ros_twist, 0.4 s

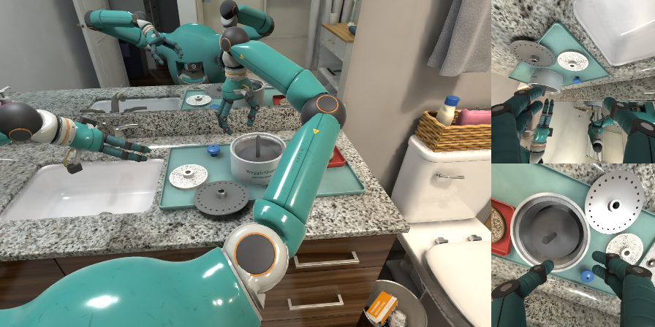R 547 -337 167, -1 -1 -100, -22 98 -1, 57, tips 0 -38 145, 12 36 147, -12 36 147. L 486 -34 189, 38 -69 -62, 83 54 -9, 92, tips 0 55 146, 12 -54 147, -12 -54 147. Base. Camera -184 -130 581, 77 -24 -59, -30 -95 -1

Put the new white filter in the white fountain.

right_twist: {linear: {x: 0.010, y: 0.229, z: -0.055}, angular: {x: 0.00, y: 0.00, z: 0.00}}
right_gripper: {position: 0.057}
right_thumb: {thumb_x: 0.000, thumb_y: 0.000, thumb_z: 0.000}
right_index: {index_x: 0.000, index_y: 0.000, index_z: 0.000}
right_middle: {middle_x: 0.000, middle_y: 0.000, middle_z: 0.000}
left_twist: {linear: {x: 0.000, y: 0.000, z: 0.000}, angular: {x: 0.00, y: 0.00, z: 0.00}}
left_gripper: {position: 0.092}
left_thumb: {thumb_x: 0.000, thumb_y: 0.000, thumb_z: 0.000}
left_index: {index_x: 0.000, index_y: 0.000, index_z: 0.000}
left_middle: {middle_x: 0.000, middle_y: 0.000, middle_z: 0.000}
cmd_vel: {linear: {x: 0.000, y: 0.000}, angular: {z: 0.000}}
